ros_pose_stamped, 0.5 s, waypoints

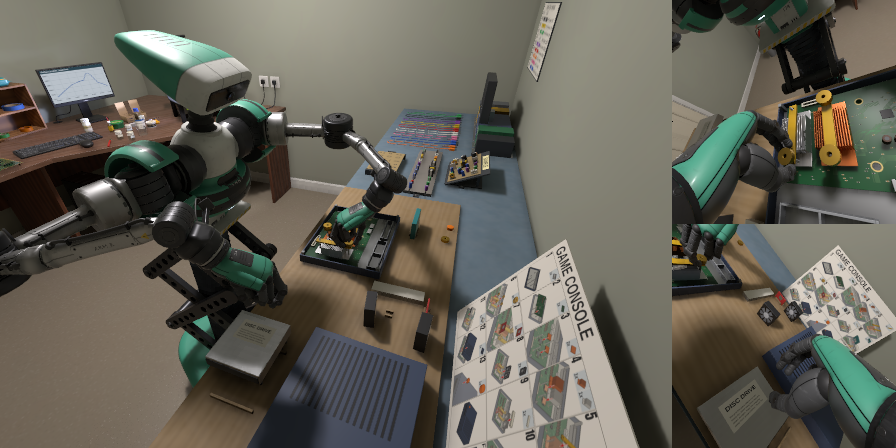R 398 -324 163, 0 0 -100, 91 42 0, 32, tips 15 23 125, 23 71 126, 6 70 126, -10 40 66, -22 39 60. L 469 26 76, 0 1 -100, 90 44 0, 22, tips 13 -29 124, 24 -66 125, 6 -67 125, -10 -43 56, -22 -42 51. Base. Camera 697 -703 644, -29 78 -55, 94 34 -1
right_pose: {position: {x: 0.3980, y: -0.3238, z: 0.1632}, orientation: {x: 0.540, y: 0.841, z: 0.001, w: 0.001}}
right_gripper: {position: 0.0321}
right_thumb: {thumb_x: 0.0152, thumb_y: 0.0233, thumb_z: 0.1246}
right_index: {index_x: 0.0233, index_y: 0.0707, index_z: 0.1259}
right_middle: {middle_x: 0.0058, middle_y: 0.0701, middle_z: 0.1255}
right_ring: {ring_x: -0.0099, ring_y: 0.0401, ring_z: 0.0664}
right_little: {little_x: -0.0216, little_y: 0.0388, little_z: 0.0596}
left_pose: {position: {x: 0.4693, y: 0.0257, z: 0.0761}, orientation: {x: -0.529, y: -0.848, z: -0.004, w: 0.003}}
left_gripper: {position: 0.0224}
left_thumb: {thumb_x: 0.0130, thumb_y: -0.0289, thumb_z: 0.1243}
left_index: {index_x: 0.0237, index_y: -0.0660, index_z: 0.1254}
left_middle: {middle_x: 0.0063, middle_y: -0.0666, middle_z: 0.1251}
left_ring: {ring_x: -0.0101, ring_y: -0.0434, ring_z: 0.0557}
left_little: {little_x: -0.0218, little_y: -0.0416, little_z: 0.0507}
base: {forward: 0.0000, left: 0.0000, turn_left: 0.000}

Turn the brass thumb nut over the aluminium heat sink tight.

right_pose: {position: {x: 0.3979, y: -0.3238, z: 0.1632}, orientation: {x: 0.540, y: 0.841, z: 0.001, w: 0.001}}
right_gripper: {position: 0.0317}
right_thumb: {thumb_x: 0.0154, thumb_y: 0.0234, thumb_z: 0.1246}
right_index: {index_x: 0.0233, index_y: 0.0706, index_z: 0.1259}
right_middle: {middle_x: 0.0058, middle_y: 0.0702, middle_z: 0.1255}
right_ring: {ring_x: -0.0099, ring_y: 0.0400, ring_z: 0.0659}
right_little: {little_x: -0.0214, little_y: 0.0387, little_z: 0.0597}
left_pose: {position: {x: 0.4688, y: 0.0261, z: 0.0778}, orientation: {x: -0.003, y: -1.000, z: -0.006, w: -0.001}}
left_gripper: {position: 0.0315}
left_thumb: {thumb_x: 0.0139, thumb_y: -0.0240, thumb_z: 0.1243}
left_index: {index_x: 0.0237, index_y: -0.0704, index_z: 0.1254}
left_middle: {middle_x: 0.0063, middle_y: -0.0694, middle_z: 0.1251}
left_ring: {ring_x: -0.0100, ring_y: -0.0408, ring_z: 0.0633}
left_little: {little_x: -0.0214, little_y: -0.0400, little_z: 0.0568}
base: {forward: 0.0000, left: -0.0001, turn_left: 0.000}
